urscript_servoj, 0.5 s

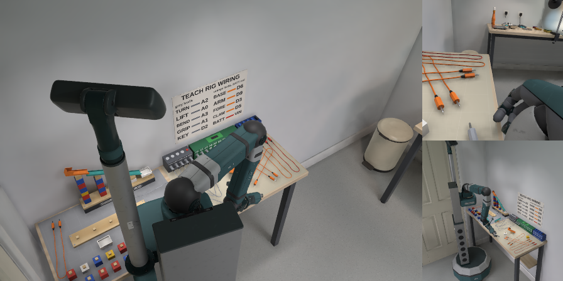R joints 64 78 121 -68 49, 284 -370 23, 56 -11 -82, -19 -98 0, 20, tips 17 23 106, 17 71 108, 6 44 74. Torso joints 796. Base. Camera -613 160 1449, 66 -24 -71, -34 -94 1
servoj([1.1089, 1.3641, 2.1062, -1.1872, 0.8626])
rq_move(203)
set_thumb([0.017, 0.023, 0.106])
set_index([0.017, 0.071, 0.108])
set_middle([0.006, 0.044, 0.074])
set_torso([0.796])
set_base([0.000, 0.000, 0.0000])

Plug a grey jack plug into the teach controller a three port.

servoj([1.0606, 1.4374, 1.9885, -1.1424, 0.8614])
rq_move(220)
set_thumb([0.018, 0.028, 0.106])
set_index([0.018, 0.066, 0.108])
set_middle([0.006, 0.043, 0.074])
set_base([0.000, 0.000, 0.0001])
